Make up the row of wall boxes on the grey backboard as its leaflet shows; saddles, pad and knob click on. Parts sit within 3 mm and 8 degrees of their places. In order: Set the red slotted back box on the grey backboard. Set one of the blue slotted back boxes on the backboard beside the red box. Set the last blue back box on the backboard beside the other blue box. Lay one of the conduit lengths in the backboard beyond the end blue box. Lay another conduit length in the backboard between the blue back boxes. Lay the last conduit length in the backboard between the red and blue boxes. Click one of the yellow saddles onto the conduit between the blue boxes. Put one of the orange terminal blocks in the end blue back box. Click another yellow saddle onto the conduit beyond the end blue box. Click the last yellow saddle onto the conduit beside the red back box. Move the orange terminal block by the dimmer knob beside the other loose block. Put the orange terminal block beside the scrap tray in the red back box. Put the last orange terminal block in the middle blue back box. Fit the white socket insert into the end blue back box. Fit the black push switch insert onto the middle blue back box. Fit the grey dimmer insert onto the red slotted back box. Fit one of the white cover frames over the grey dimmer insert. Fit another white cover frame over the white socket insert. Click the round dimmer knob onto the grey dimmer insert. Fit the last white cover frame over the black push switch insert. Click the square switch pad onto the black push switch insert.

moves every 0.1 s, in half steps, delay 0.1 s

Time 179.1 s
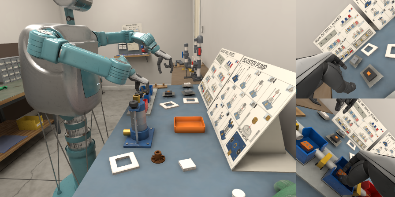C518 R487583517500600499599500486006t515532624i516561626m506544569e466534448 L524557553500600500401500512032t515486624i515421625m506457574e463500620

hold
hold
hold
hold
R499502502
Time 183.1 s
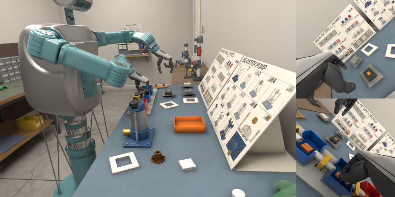C518 R487581518500600500599500486000t515537624i516555625m506543574e465536448 L524556553500600500401500512032t515486624i515421625m506457574e463500620

Ri500501500
hold
Rm501500500
R500502500500498500500
R500506500
R500508500
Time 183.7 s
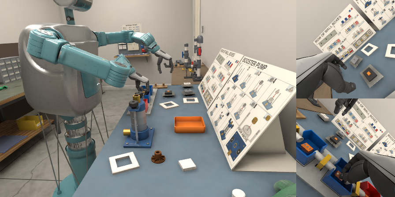C518 R487582518500600500599500487000t515538625i516556625m506544574e465536448 L524556553500600500401500512032t515486624i515421625m506457574e463500620

R500510500
R500508500
R497504500
hold
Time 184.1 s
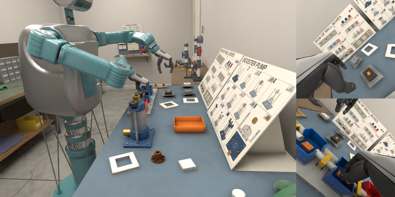C518 R487583518500600500599500487000t515538625i516556625m507544574e464537448 L524556553500600500401500512032t515486624i515421625m506457574e463500620

R494504501
hold
R494502498
Ri500499500
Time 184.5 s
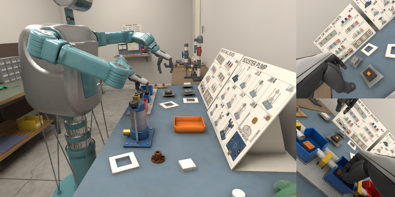C518 R486584518500600500599500487000t515538625i516557626m507544574e464537448 L524556553500600500401500512032t515486624i515421625m506457574e463500620

R497502497
R497502500
R499502504i500497500
R499502507
hold
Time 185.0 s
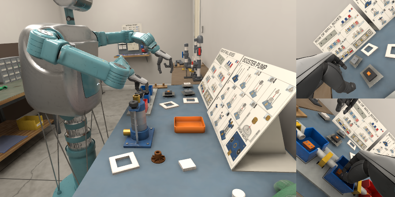C518 R486584518500600500599500487000t515538625i516558626m507543574e464538448 L524556553500600500401500512032t515486624i515421625m506457574e463500620

R502498501i500498499
R501492498
R503490497t500496500i500500498
R505492497t500490500i499508499
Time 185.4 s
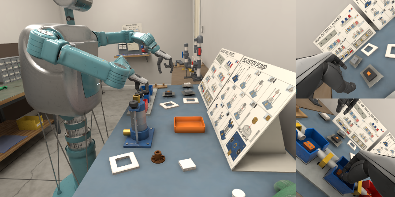C518 R486583518500600500599500487000t515538625i516556626m507543574e464537448 L524556553500600500401500512032t515486624i515421625m506457574e463500620

R506496499t500491500
hold
hold
hold
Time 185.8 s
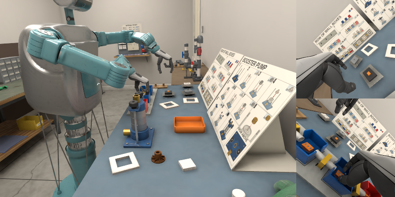C518 R487582518500600500599500487010t515529625i515564625m507543574e464537448 L524556553500600500401500512032t515486624i515421625m506457574e463500620

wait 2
Lt500501500i500499500m500500501
Lt500506501i501492501m499499512
Ri500501500 Lt500515501i503483501m498485535
Lt500522499i505481500m498463547
Rt500499499 Lt501520498i505482498m499442538
